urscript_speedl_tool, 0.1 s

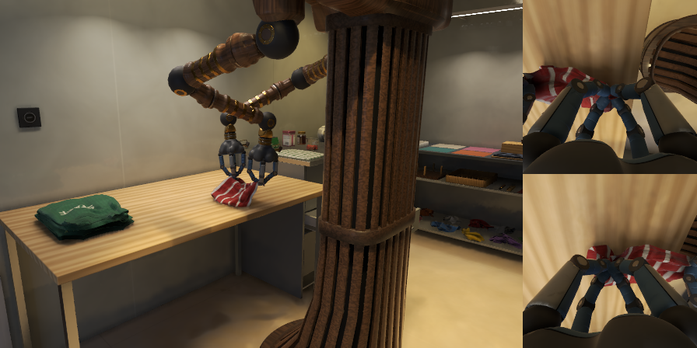R -134 413 1788, 9 99 -10, 1 -10 -100, 4, tips 0 -10 176, 5 2 172, 0 13 176, -9 -1 174. L -3 411 1651, -10 99 9, 100 10 2, 6, tips 0 14 173, 12 1 172, 0 -12 173, -15 1 174. Base. Camera 1319, 0 22 98, 100 0 0

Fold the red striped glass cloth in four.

speedl(in_tool([0.005, 0.000, -0.004, 0.00, 0.00, 0.00]), a=5) # right
rq_move(255) # right
set_thumb([0.000, 0.000, 0.000]) # right
set_index([0.000, 0.000, 0.000]) # right
set_middle([0.000, 0.000, 0.000]) # right
set_ring([0.000, 0.000, 0.000]) # right
speedl(in_tool([0.000, 0.000, 0.000, 0.00, 0.00, 0.00]), a=5) # left
rq_move(255) # left
set_thumb([0.000, 0.000, 0.000]) # left
set_index([0.000, 0.000, 0.000]) # left
set_middle([0.000, 0.000, 0.000]) # left
set_ring([0.000, 0.000, 0.000]) # left
set_base([0.000, 0.000, 0.00])
